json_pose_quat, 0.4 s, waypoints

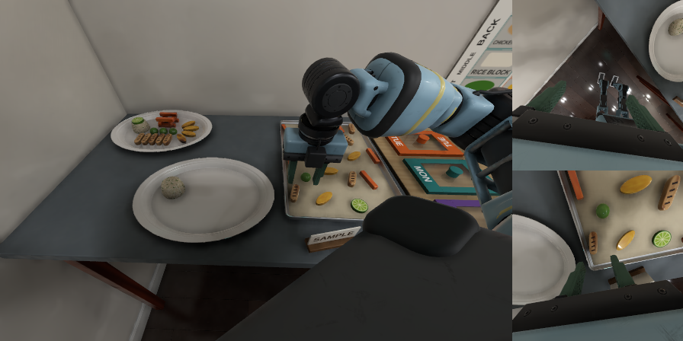R 385 -296 93, 1 0 -100, -58 -81 -1, 47. L 374 256 310, -1 0 -100, 0 -100 0, 110. Base. Head -32 45. Camera 185 -43 426, 60 -37 -71, -53 -85 0
{"right": {"position": [0.385, -0.296, 0.093], "rotation": [0.004, -0.952, 0.307, -0.006], "gripper": 0.047}, "left": {"position": [0.374, 0.256, 0.310], "rotation": [0.002, 1.000, 0.001, -0.003], "gripper": 0.110}, "base": [0.000, 0.000, 0.000], "head": [-0.557, 0.792]}

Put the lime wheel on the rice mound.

{"right": {"position": [0.304, -0.401, 0.077], "rotation": [0.000, -0.952, 0.307, -0.004]}, "head": [-0.555, 0.793]}
